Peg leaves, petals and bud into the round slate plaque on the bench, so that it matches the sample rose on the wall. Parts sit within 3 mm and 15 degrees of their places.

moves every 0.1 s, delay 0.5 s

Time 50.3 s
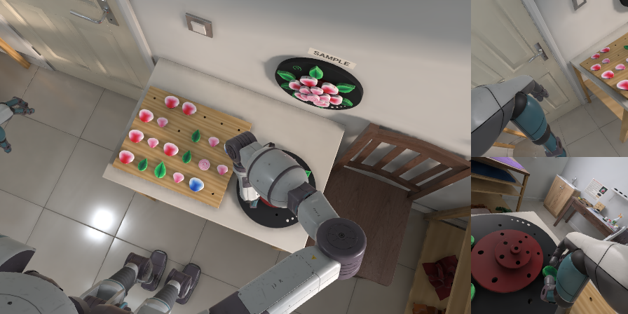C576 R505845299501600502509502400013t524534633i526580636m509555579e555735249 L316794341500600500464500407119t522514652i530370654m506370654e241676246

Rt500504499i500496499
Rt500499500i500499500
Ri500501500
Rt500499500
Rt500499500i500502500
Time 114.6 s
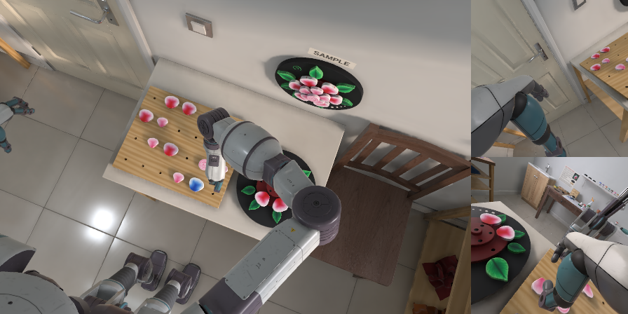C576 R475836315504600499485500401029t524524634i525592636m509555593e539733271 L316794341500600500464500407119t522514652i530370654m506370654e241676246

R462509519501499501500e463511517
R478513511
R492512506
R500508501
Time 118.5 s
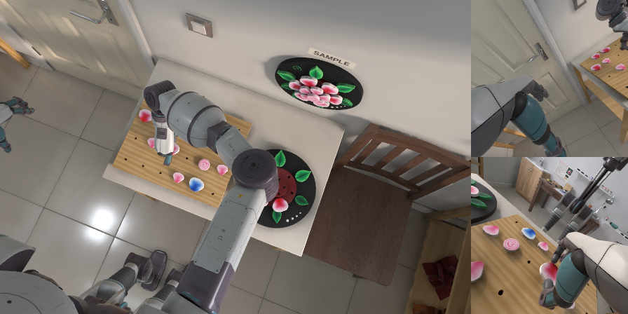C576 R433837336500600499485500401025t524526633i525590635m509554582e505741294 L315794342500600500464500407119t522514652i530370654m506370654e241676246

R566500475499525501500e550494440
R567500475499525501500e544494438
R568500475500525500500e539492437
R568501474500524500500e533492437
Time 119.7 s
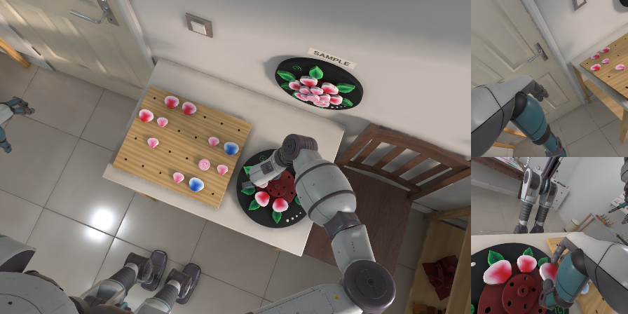C576 R518832305500600499405499469026t524526633i525590635m509555579e566730225 L316794341500600500464500407119t522514652i530370654m506370654e241676246

R505512498
R501506500
hold
hold
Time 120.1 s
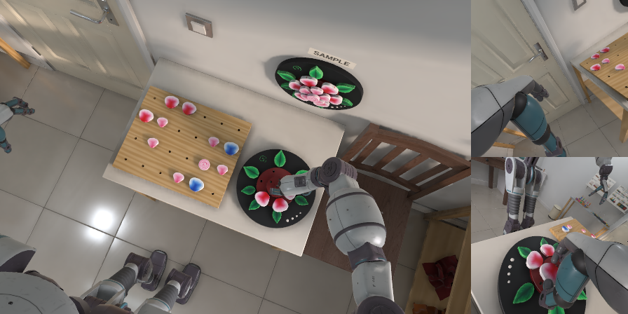C576 R542835296499600500400499499026t524526633i525590635m509555579e571728206 L316794341500600500464500407119t522514652i530370654m506370654e241676246

hold
hold
hold
R500502501499499500500
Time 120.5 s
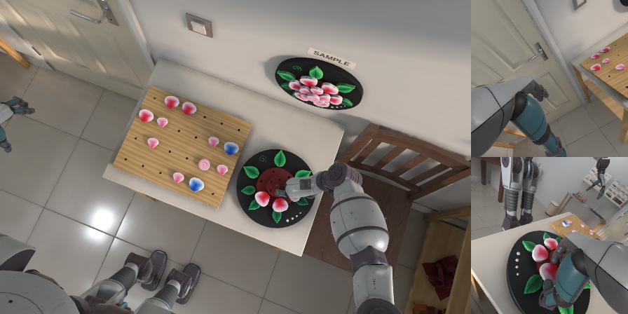C576 R545839296499600499400499503026t524526633i525590635m509555579e571730204 L316794342500600500464500407119t522514652i530370654m506370654e241676246

R500503501497498501500
R500504502497498501500
R501504502497499501500
R500504501
R500505500
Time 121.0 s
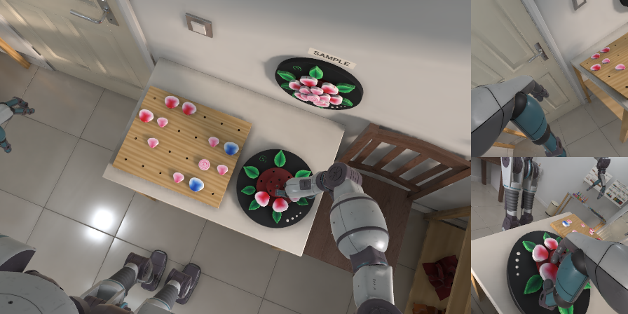C576 R545839295500600500400500502026t524526633i525590635m509555579e571730204 L316794341500600500464500407119t522514652i530370654m506370654e241676246

R500505499
R500504499
R500502500
hold
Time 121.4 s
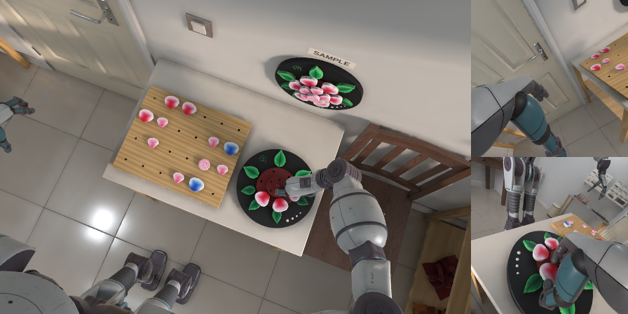C576 R545840296499600496400499500026t524526633i525590635m509555579e570731208 L316794341500600500464500407119t522514652i530370654m506370654e241676246

hold
hold
Rt500504499i500496499
Rt500499500i500499500
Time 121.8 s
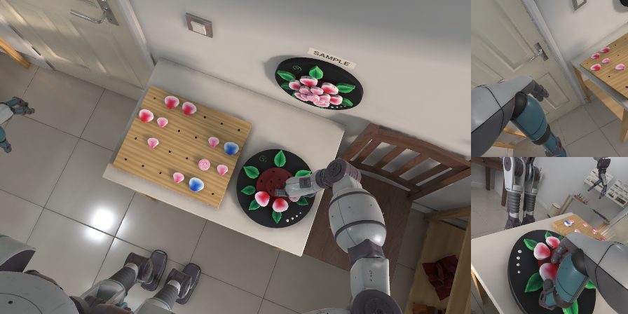C576 R545842296498600495400498500026t524526633i525590635m509555579e570732209 L316794341500600500464500407119t522514652i530370654m506370654e241676246

Ri500501500
hold
Rt500498500i500503500m500500501
Rm500499507
R498496501m500500507
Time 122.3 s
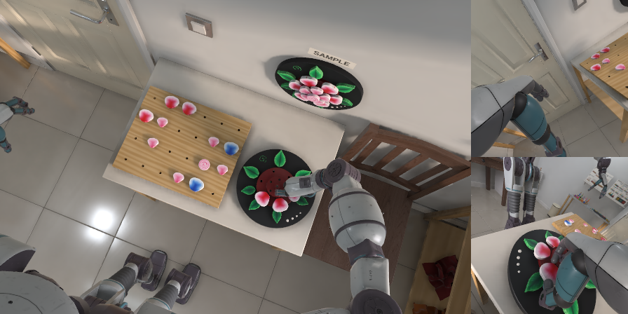C576 R545843296498600495400498500026t524526633i525590635m509555579e570732209 L316794341500600500464500407119t522514652i530370654m506370654e241676246

R496488504500502500500m500500507
R485484512500508500500m500500507e502492498
R468486525501517500500m500500506e501493501
R454490535501525500500m500500505e500497505
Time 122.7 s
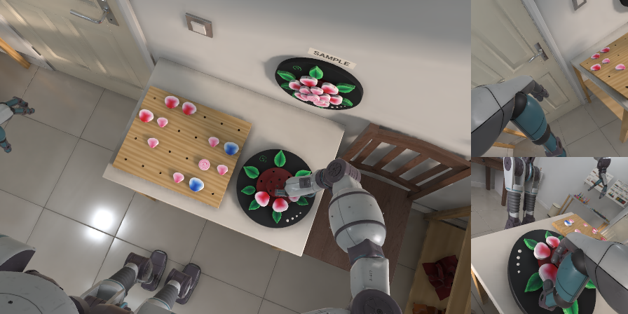C576 R545843296498600495400498500027t524525633i525591635m509555579e570732209 L316794341500600500464500407119t522514652i530370654m506370654e241676246

R448494541501529500500e498499510
R445498542502529501500e497499515
R447498542502529500500e497496520
R452499537502526500500e496494525
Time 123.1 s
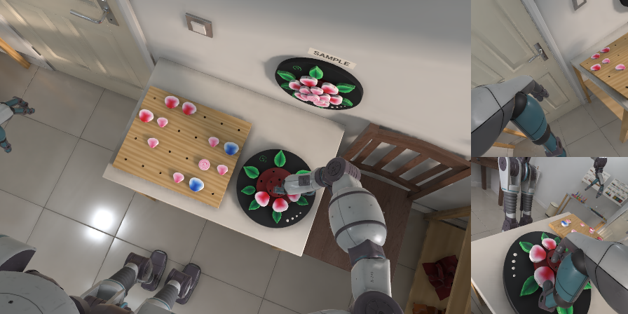C576 R542839298498600495400498505029t524524634i525592635m509554588e570730208 L316794341500600500464500407119t522514652i530370654m506370654e241676246

R460500529502521500500e496491524
R468498524503517500500e495489524
R471499521502515501500e494487526
R472500521502515501500e492492527
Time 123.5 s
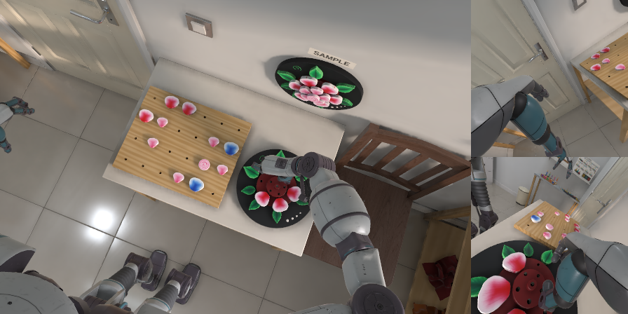C576 R524836312498600495408500539029t524524633i525593635m509554593e569729213 L316794341500600500464500407119t522514652i530370654m506370654e240676246

R472500521501515500500e492504520
R472500520501514500500e493520512
R473500520501514499500e492531507
R473501521501516499500e490535509
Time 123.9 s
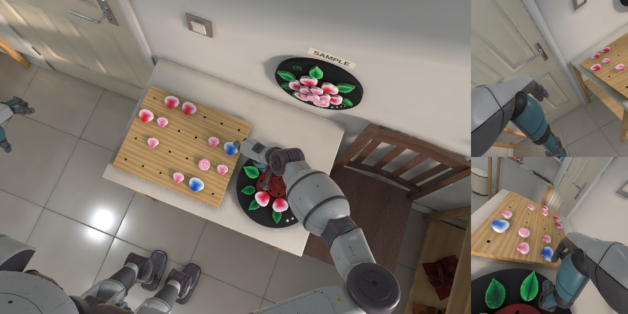C576 R504836328498600497429500570029t524524633i525593635m509554593e567725225 L316794342500600500464500407119t522514652i530370654m506370654e241676246

R466499529501520499500e483537518
R457500534501524499500e476541528
R450499540502527499500e467542538
R446501542501529499500e457542546
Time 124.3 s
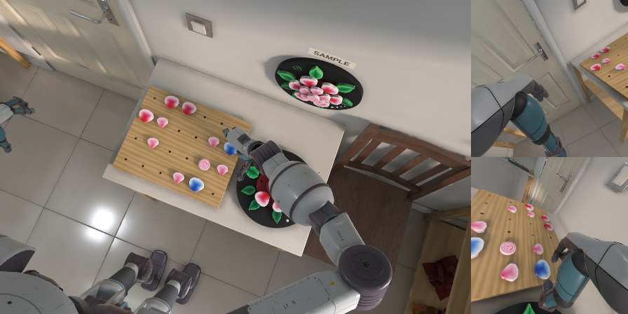C576 R493836336497600498444500583029t524524633i525593635m509554593e564727234 L315794341500600500464500407119t522514652i530370654m506370654e241676246

R444500544501531498500e447539553
R444500543501531498500e438534556
R444501542501530498500e431529556
R445501542501530498500e425524554
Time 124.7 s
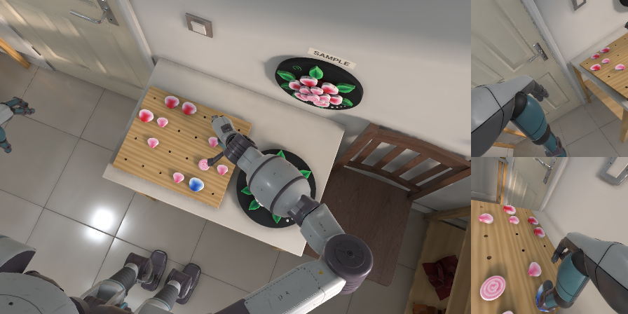C576 R477836348497600499472500596029t524524633i525593635m509554593e557742242 L316794341500600500464500407119t522514652i530370654m506370654e241676246

R450505537500527498500e426519546
R459508530500522498500e433514536
R473511520500515498500
R486513510500508498500
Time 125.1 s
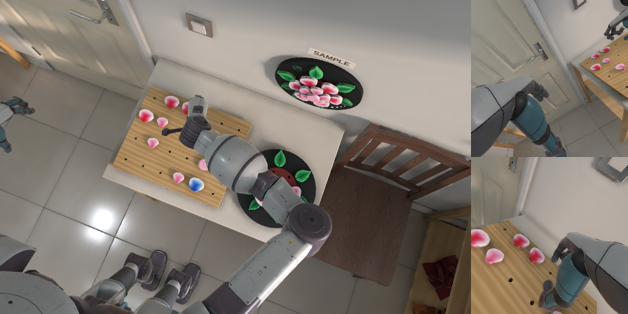C576 R454836366497600499515501599029t524524633i525593635m509554593e535757264 L316794341500600500464500407119t522514652i530370654m506370654e241676246

R496510503501504499500
hold
hold
hold
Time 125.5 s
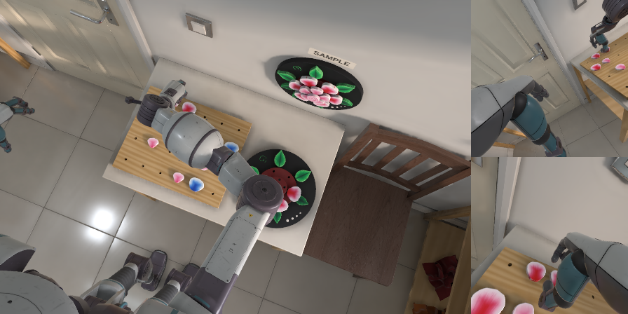C576 R433838382498600500552501586029t524524633i525593635m509554593e506765283 L315794342500600500464500407119t522514652i530370654m506370654e241676246

hold
hold
R500506501499500500500
R501511502499501499500
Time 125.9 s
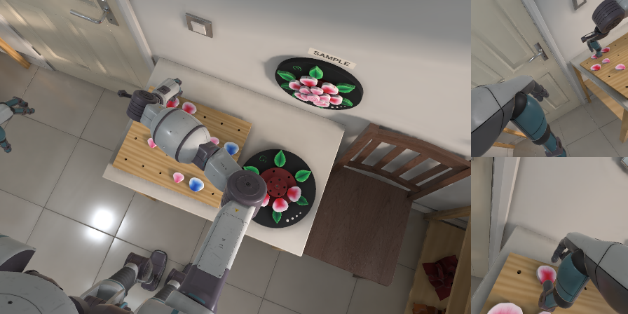C576 R429841385500600500558500581029t524524633i525593635m509554593e498768285 L316794341500600500464500407119t522514652i530370654m506370654e241676246

R500513501
R500511501
R500507500
R500503500
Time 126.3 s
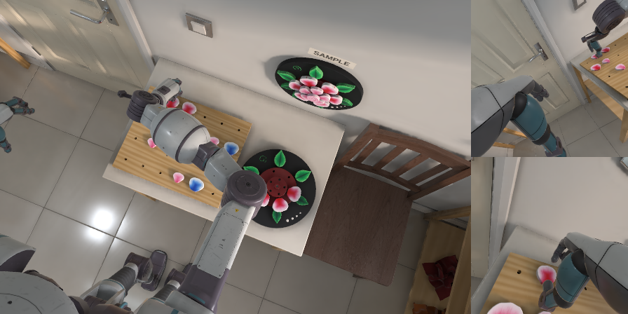C576 R429841385500600500558500581029t524524633i525593635m509554593e498768285 L315794341500600500464500407119t522514652i530370654m506370654e241676246

R500501500
hold
hold
hold
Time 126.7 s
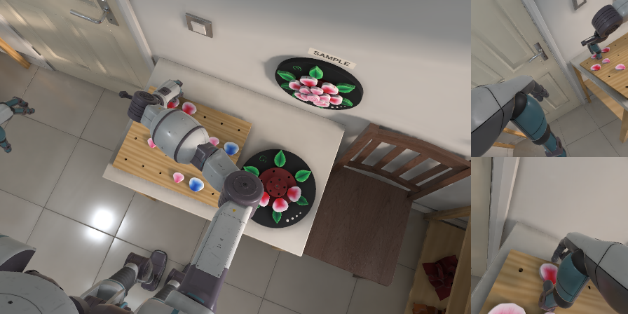C576 R429846385501600499559500581029t524524633i525593635m509554593e495770285 L316794341500600500464500407119t522514652i530370654m506370654e241676246

Rt500503500i500497500
Rt500505500i500495500
Ri500495500
Rt500501500i500499500
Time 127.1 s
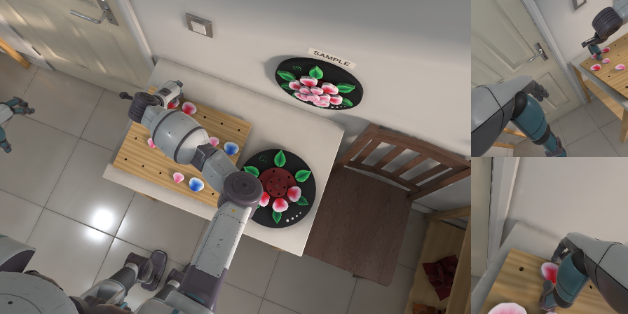C576 R429847385501600500559500581029t524524633i525593635m509554593e495770285 L316794341500600500464500407119t522514652i530370654m506370654e241676246

Rt500502499i500497499m500500499
Rt500505498i501495498m500499496
Rt500507498i501493498
Rm500500496
R500498500t500508498i501492498m500500496
R500495500m500500496
R500490501t501508498m500500496e504493503
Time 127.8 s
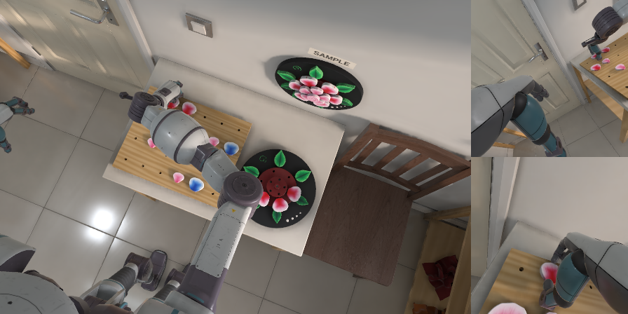C576 R429847385501600500559500581026t524526634i525590636m509554593e495770285 L316794341500600500464500407119t522514652i530370654m506370654e241676246

R500484500e505490504
R504478497i501492497m500500496
R511475492499499501500
R525476484499497501500m500500496
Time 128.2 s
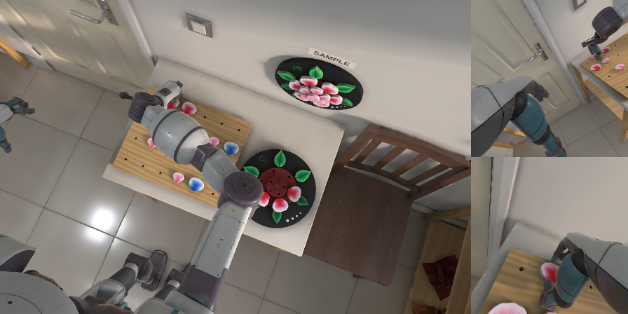C576 R429847385501600500559500581025t524526634i525590636m509554588e495770285 L316794341500600500464500407119t522514652i530370654m506370654e241676246

R541480473500494500500e552489477
R553488465500493500500m500501498e561488466
R558495461499493500500e562490458
R559499460499493500500e559490453
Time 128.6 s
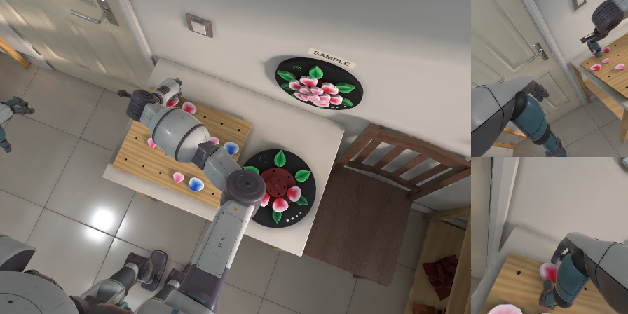C576 R429842385501600500559500581025t524526634i525590636m509554584e498767286 L316794342500600500464500407119t522514652i530370654m506370654e241676246

R558502459499492500500e556489449
R558500461499492501500e552485446
R558500460499493501500e548483444
R559501460499493501500e544481442
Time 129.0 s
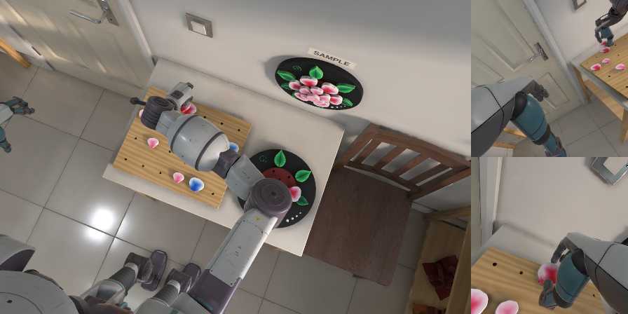C576 R445832375501600500553499585026t524526634i525589635m509554579e518763276 L315794342500600500464500407119t522514652i530370654m506370654e241676246

R559502459499493500500e540480441
R559500460500493500500e536477440
R558501460500492501500e531476439
R557501461499492501500e526475439
